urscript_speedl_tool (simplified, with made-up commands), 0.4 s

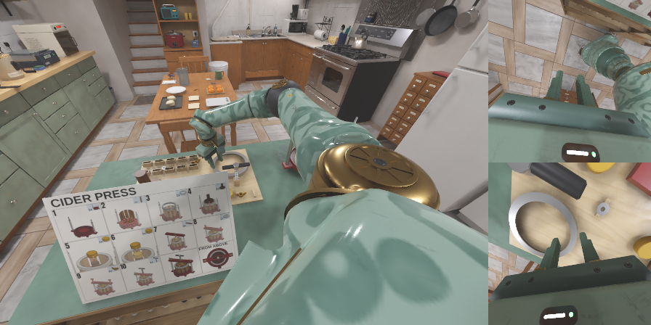R -119 504 560, 10 99 12, -61 16 -77, 38. L -419 239 -128, 0 100 -1, 96 0 28, 26. Base. Head -58 42. Camera 589, 0 67 74, 100 0 0

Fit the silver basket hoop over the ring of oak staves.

right: speedl(in_tool([0.004, 0.013, 0.086, 0.01, 0.00, 0.00]), a=5)
right: rq_move(176)
left: speedl(in_tool([0.000, 0.000, 0.000, 0.00, 0.00, 0.00]), a=5)
left: rq_move(194)
set_base([0.000, 0.000, 0.000])
set_head([0.00, 0.00])
